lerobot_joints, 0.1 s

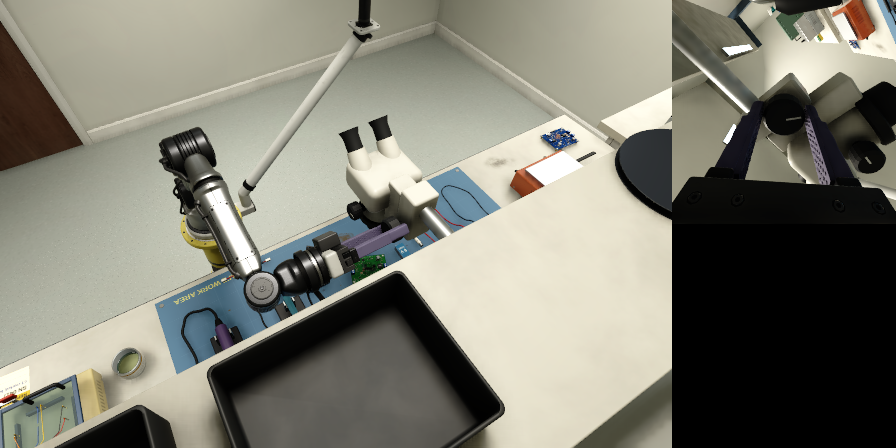R joints -2 20 22 65 91 88 -153, 495 255 398, 0 100 0, -71 0 -71, 46. Camera 804 -21 950, -53 29 -80, 49 87 -1
{"j1.pos": -1.8, "j2.pos": 20.3, "j3.pos": 22.4, "j4.pos": 64.9, "j5.pos": 90.5, "j6.pos": 88.3, "j7.pos": -152.6, "grip.pos": 58}

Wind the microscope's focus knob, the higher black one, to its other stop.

{"j1.pos": -1.9, "j2.pos": 20.1, "j3.pos": 22.5, "j4.pos": 65.0, "j5.pos": 90.6, "j6.pos": 88.2, "j7.pos": -153.8, "grip.pos": 72}
